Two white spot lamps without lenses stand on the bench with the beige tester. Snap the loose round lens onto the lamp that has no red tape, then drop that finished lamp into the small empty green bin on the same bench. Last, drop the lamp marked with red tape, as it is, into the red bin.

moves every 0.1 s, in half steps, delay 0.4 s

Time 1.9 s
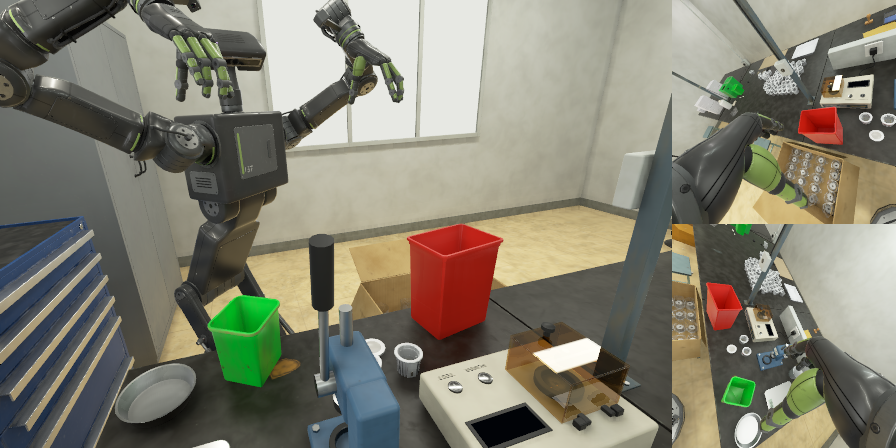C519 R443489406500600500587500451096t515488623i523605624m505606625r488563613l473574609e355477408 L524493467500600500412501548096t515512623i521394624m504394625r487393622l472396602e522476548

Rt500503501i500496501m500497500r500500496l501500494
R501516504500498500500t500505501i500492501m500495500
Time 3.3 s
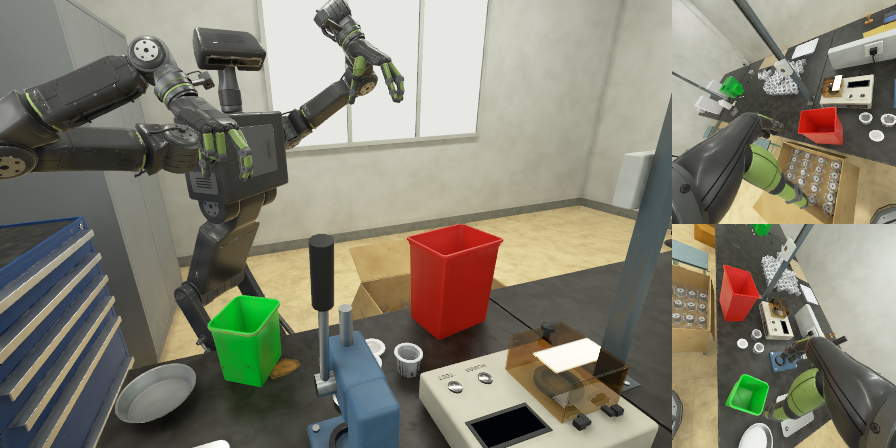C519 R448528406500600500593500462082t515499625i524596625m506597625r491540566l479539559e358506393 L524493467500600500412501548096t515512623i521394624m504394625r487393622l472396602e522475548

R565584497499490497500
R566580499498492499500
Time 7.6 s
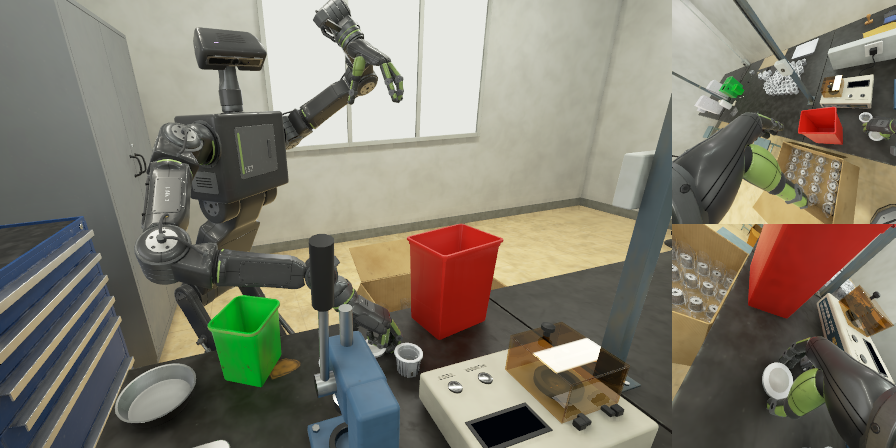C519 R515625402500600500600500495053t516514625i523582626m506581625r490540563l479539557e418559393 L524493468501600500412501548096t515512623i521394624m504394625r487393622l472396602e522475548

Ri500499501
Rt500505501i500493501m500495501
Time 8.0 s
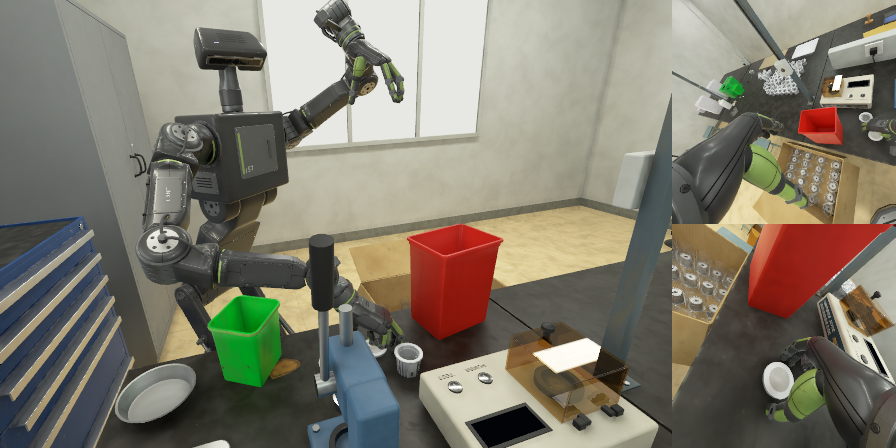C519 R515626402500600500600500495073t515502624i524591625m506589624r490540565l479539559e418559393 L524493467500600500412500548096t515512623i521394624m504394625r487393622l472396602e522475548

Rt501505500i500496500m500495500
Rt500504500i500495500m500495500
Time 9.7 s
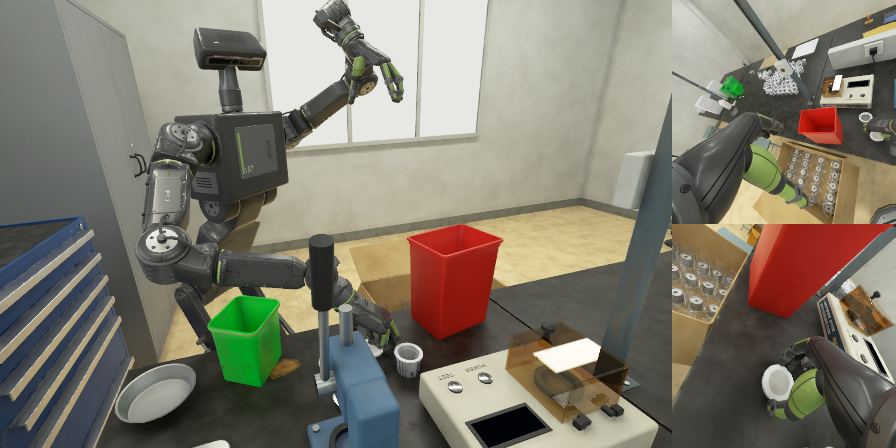C519 R515626402500600500600500495050t515510624i525575625m506575624r490540563l479539557e418559393 L524493468501600500412501548096t515512623i521394624m504394625r487393622l472396602e522475548

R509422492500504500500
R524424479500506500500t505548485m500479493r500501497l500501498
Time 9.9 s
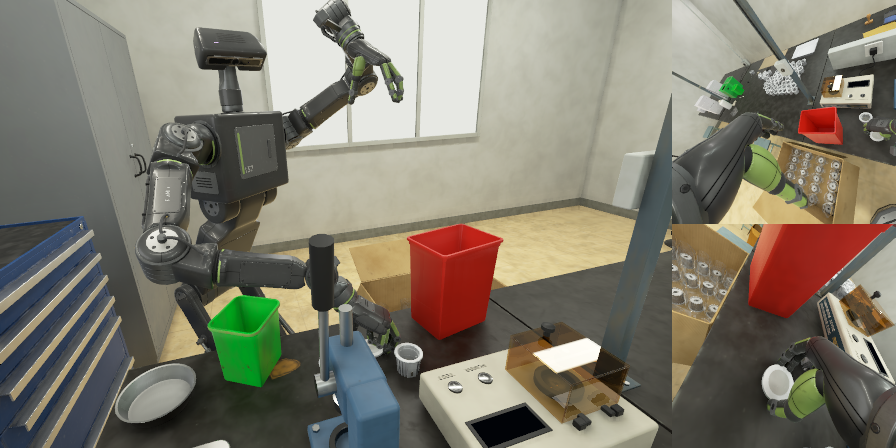C519 R515625402500600500600500495049t515511624i525575625m506575625r490540561l479539555e418559393 L524493467500600500412501548096t515512623i521394624m504394625r487393622l472396602e522475548

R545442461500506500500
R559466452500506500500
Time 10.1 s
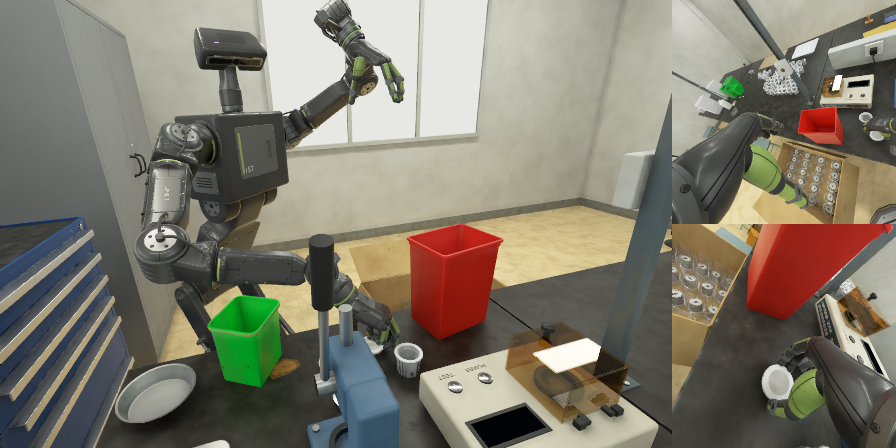C519 R515620402500600500600500493049t515510624i525575625m506575625r490540560l479539554e417557392 L524493467500600500412500548096t515512623i521394624m504394625r487393622l472396602e522475548

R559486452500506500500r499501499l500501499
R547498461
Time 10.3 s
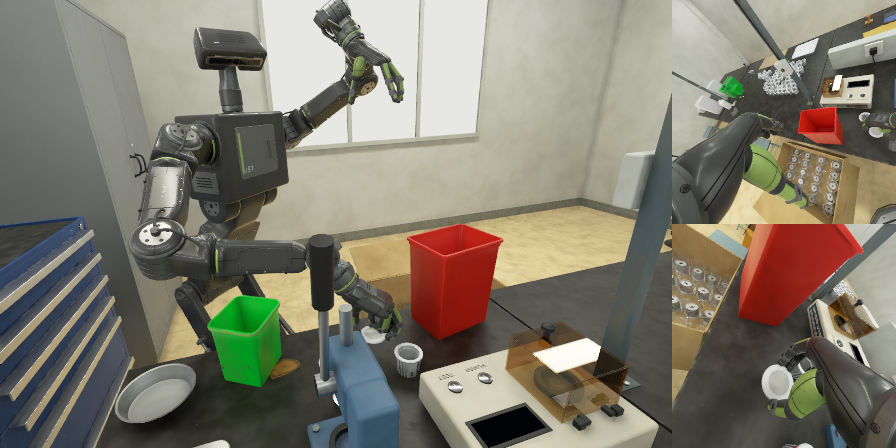C519 R518611399500600500600500491049t515511624i525575625m506575625r490540559l479540553e419554390 L524493467501600500412501548096t515512623i521394624m504394625r487393622l472396602e522475548

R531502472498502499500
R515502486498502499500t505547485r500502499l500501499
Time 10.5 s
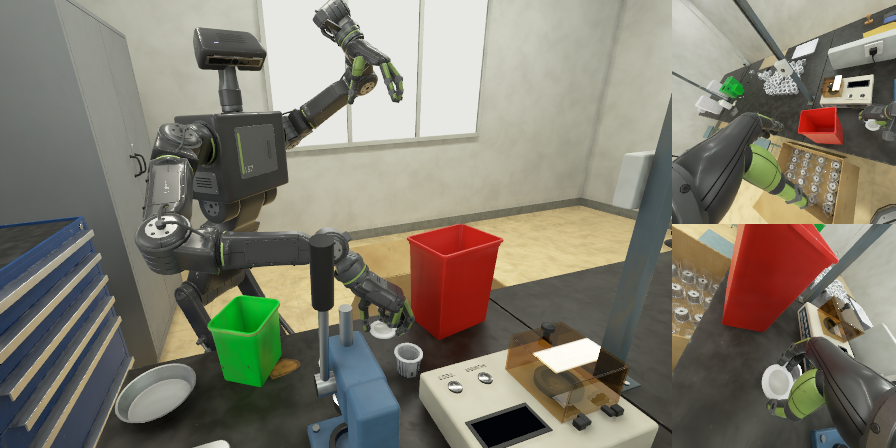C519 R524608394500600500599500488049t515511624i525575625m506575625r490541557l479540552e425552391 L524493467501600500412501548096t515512623i521394624m504394625r487393622l472396602e522475548

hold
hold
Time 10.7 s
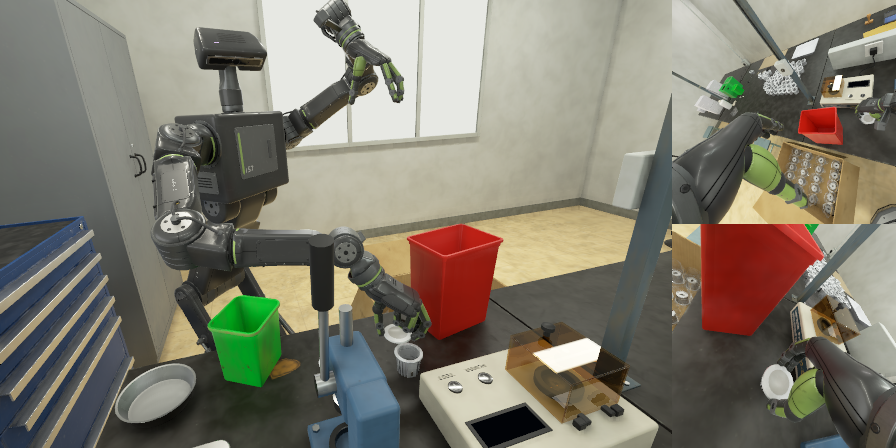C519 R530608389499600501599501487049t515511624i525575625m506575625r490541557l478541552e431551393 L524493467500600500412500548096t515512623i521394624m504394625r487393622l472396602e522475548

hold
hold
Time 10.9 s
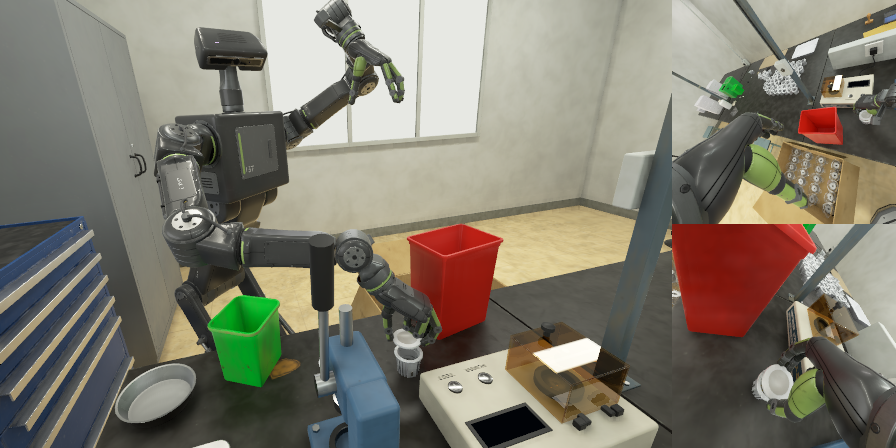C519 R532608387499600500599501486049t515511624i525576625m506575625r490542557l478541551e433551394 L524493467500600500412501548096t515512623i521394624m504394625r487393622l472396602e522475548

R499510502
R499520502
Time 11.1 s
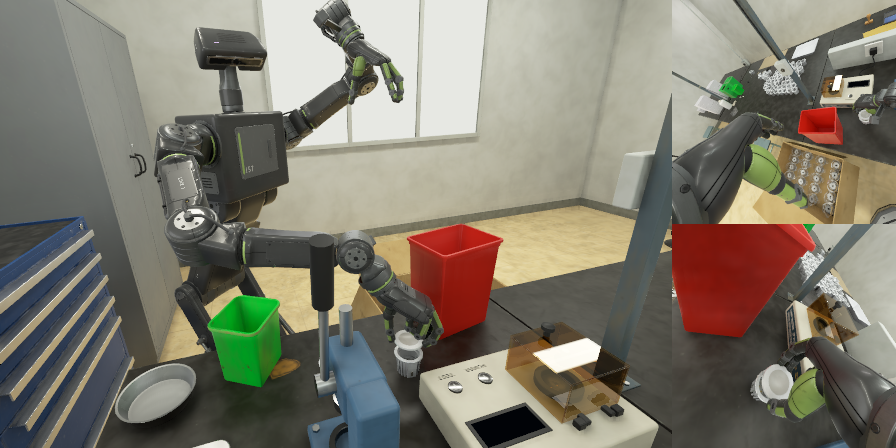C519 R532608387499600500599501486049t515511624i525576625m506575625r490543556l478542551e433551394 L524493468501600500412501548096t515512623i521394624m504394625r487393622l472396602e522475548

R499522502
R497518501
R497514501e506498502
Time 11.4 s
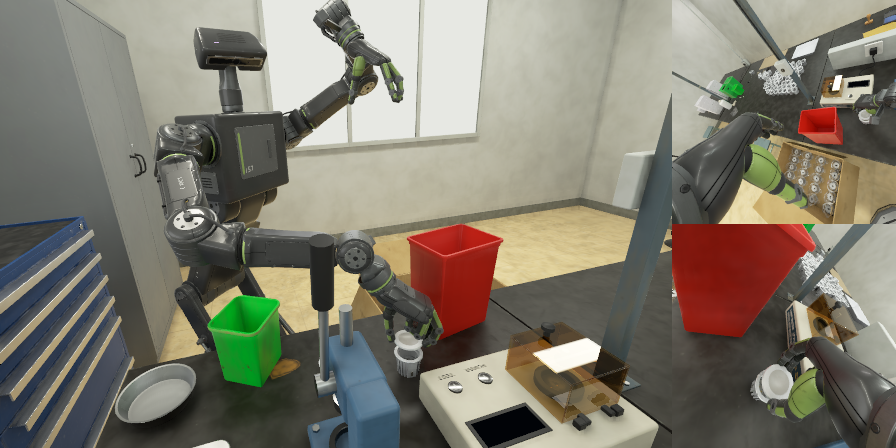C519 R532609387500600500599500486049t515511624i525576625m506575625r490543556l478542551e433551394 L524493467500600500412501548096t515512623i521394624m504394625r487393622l472396602e522475548

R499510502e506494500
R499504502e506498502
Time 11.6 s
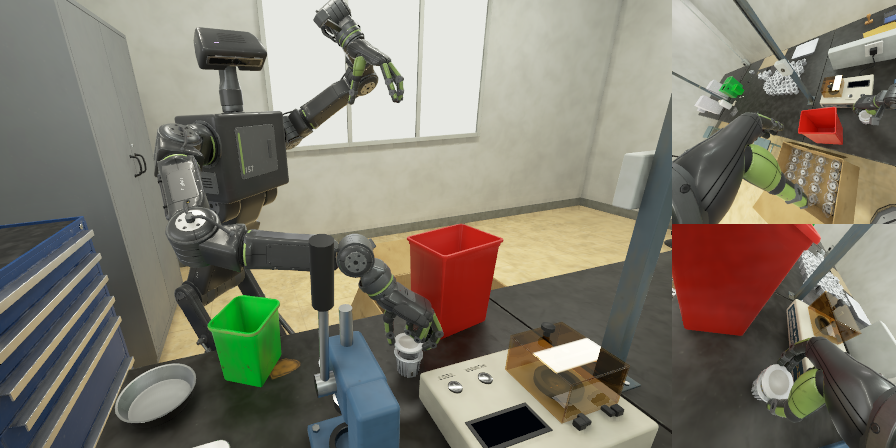C519 R532612387499600500599501486049t515511624i525576625m506575625r490543556l478542551e434552395 L524493467500600500412501548096t515512623i521394624m504394625r487393622l472396602e522475548

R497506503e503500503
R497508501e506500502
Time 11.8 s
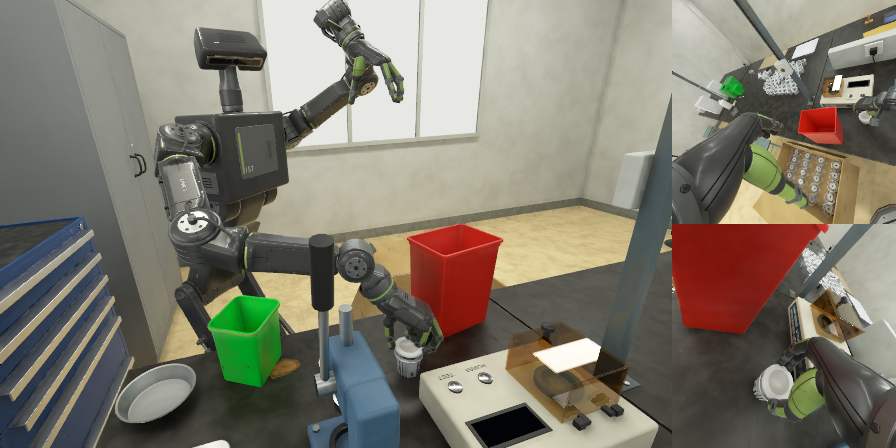C519 R532614387499600500599501486049t515511624i525576625m506575625r490543556l478542551e434552395 L524493467500600500412501548096t515512623i521394624m504394625r487393622l472396602e522475548

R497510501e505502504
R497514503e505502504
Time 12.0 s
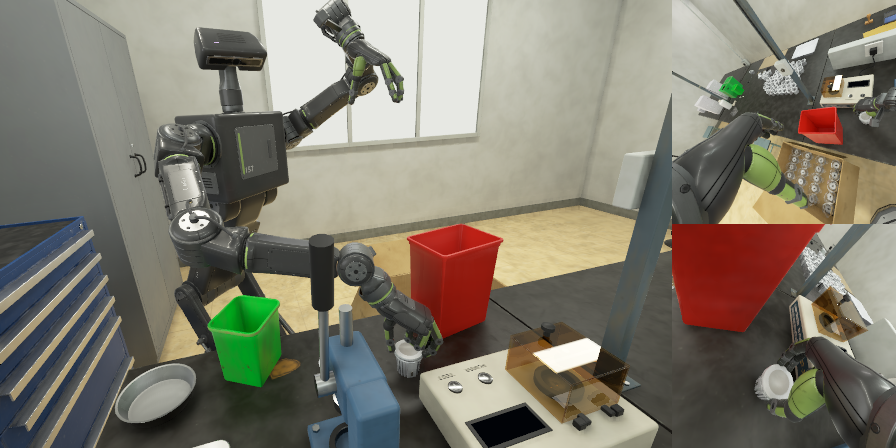C519 R532615387499600500599501486049t515511624i525576625m506575625r490543556l478542551e434552395 L524493467500600500412501548096t515512623i521394624m504394625r487393622l472396602e522475548

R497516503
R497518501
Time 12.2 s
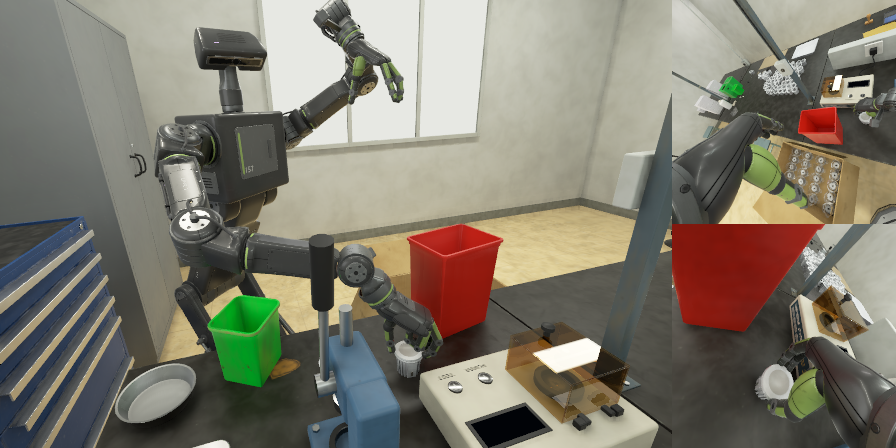C519 R532615387500600500599500486049t515511624i525576625m506575625r490543556l478542551e434551395 L524493467501600500412501548096t515512623i521394624m504394625r487393622l472396602e522475548

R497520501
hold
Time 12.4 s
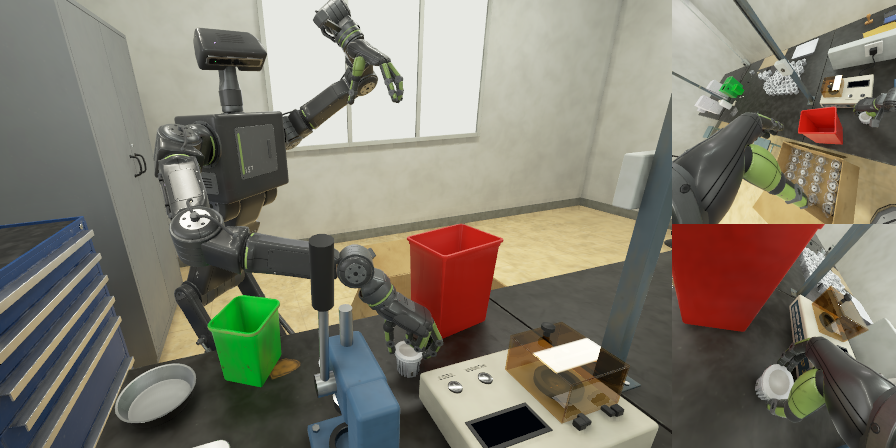C519 R532615387500600500599500486049t515511624i525576625m506575625r490543556l478542551e435551395 L524493468501600500412501548096t515512623i521394624m504394625r487393622l472396602e522475548

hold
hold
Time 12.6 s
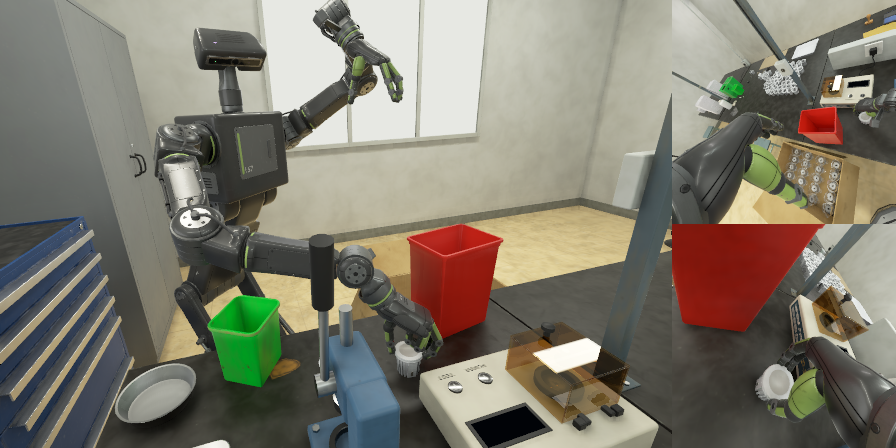C519 R532616387500600500599500486049t515511624i525575625m506575625r490543556l478542551e435551395 L524493468501600500412501548096t515512623i521394624m504394625r487393622l472396602e522475548

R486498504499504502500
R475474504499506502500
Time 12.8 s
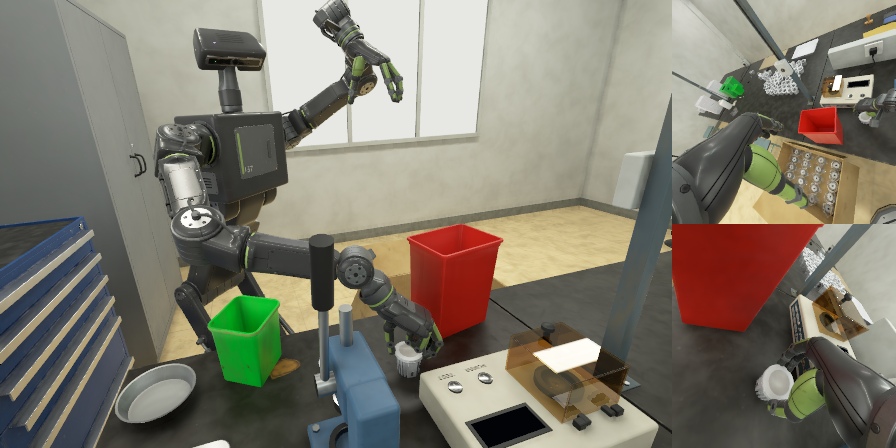C519 R533616387500600500599500486049t515510624i525575625m506575625r490543556l478542551e435551395 L524493468501600500412501548096t515512623i521394624m504394625r487393622l472396602e522476548

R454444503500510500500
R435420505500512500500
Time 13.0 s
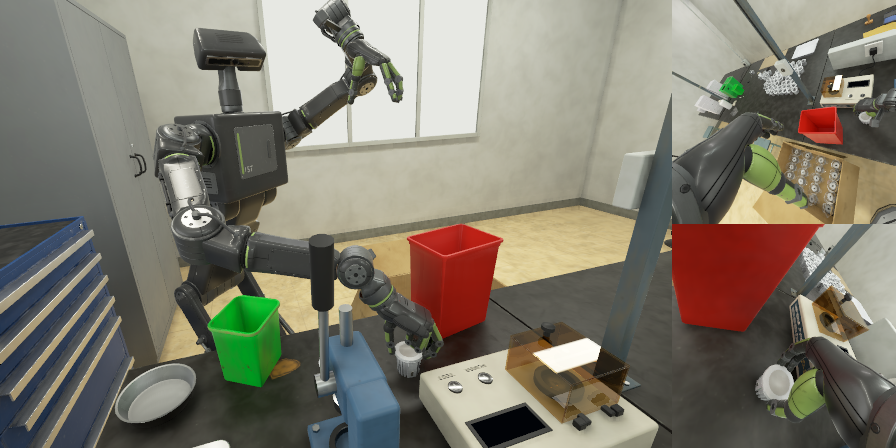C519 R533616387500600500599500486049t515510624i525575625m506574625r490543556l478542551e435551395 L524493468501600500412501548096t515512623i521394624m504394625r487393622l472396602e522476548

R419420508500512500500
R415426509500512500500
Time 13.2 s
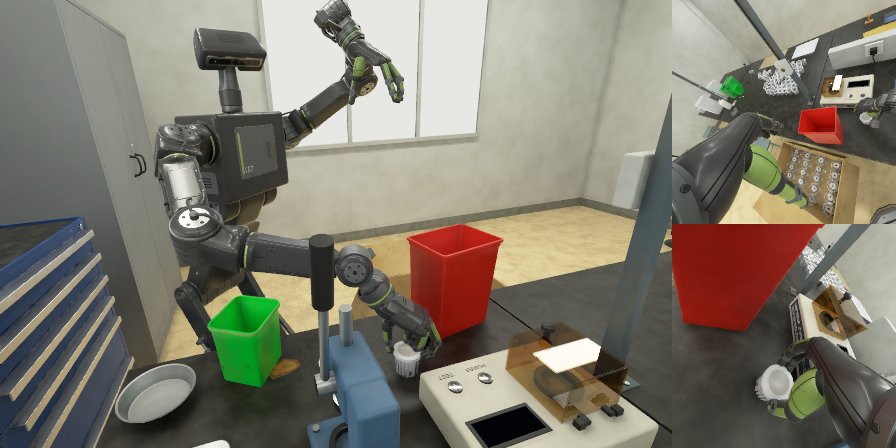C519 R530614387499600500599501484049t515511624i525575625m506575625r490543556l478542551e432550393 L525494467500600500412500548096t515512623i521394624m504394625r487393622l472396602e522476548

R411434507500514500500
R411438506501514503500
